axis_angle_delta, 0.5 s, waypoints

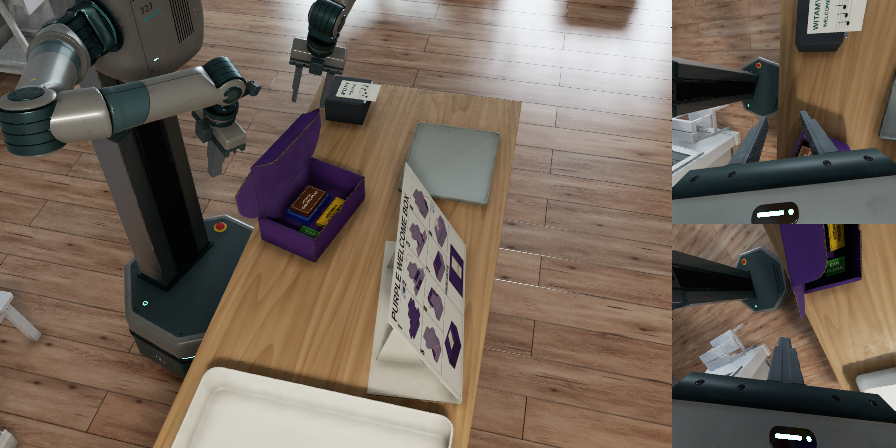R 449 -252 286, -26 -2 -97, 91 -34 -24, 0. L 420 139 202, -26 -2 -97, 85 47 -24, 60. Base. Camera 1326 -1055 1345, -39 55 -73, 84 54 -4

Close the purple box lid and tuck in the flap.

right position: -0.5 0.0 -2.7; rotation: -0.01 0.05 -1.00 1.0; gripper: 4.0
left position: -0.1 0.1 0.0; rotation: -0.01 0.03 -1.00 2.0
base: 0.0 0.0 0.0
